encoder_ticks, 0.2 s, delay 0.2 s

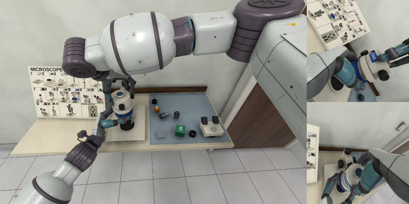R joints 130 10 -100 102 70 -104 131, 688 120 977, 1 2 -100, 75 -66 0, 80, tips 21 7 153, 34 108 155, 9 108 154. L joints 28 38 -22 122 -5 -23 135, 681 126 870, 52 -85 -2, -84 -52 16, 86, tips 20 -11 156, 33 -114 157, 9 -121 155. Torso joints 400. Base. Head -3 43. Camera 231 -4 1356, 73 -4 -68, -5 -100 0
3523,2159,906,3204,2840,867,3543,80,21,7,153,34,108,155,9,108,154,2364,2477,1800,3438,1994,1790,3588,86,20,-11,156,33,-114,157,9,-121,155,400,0,0,2048,2014,2535

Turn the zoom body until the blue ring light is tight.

3567,2126,864,3170,2919,862,3623,66,25,27,153,33,98,155,9,97,153,2367,2479,1799,3443,1999,1784,3588,71,22,-20,156,33,-105,158,9,-120,155,396,0,0,2048,2015,2535
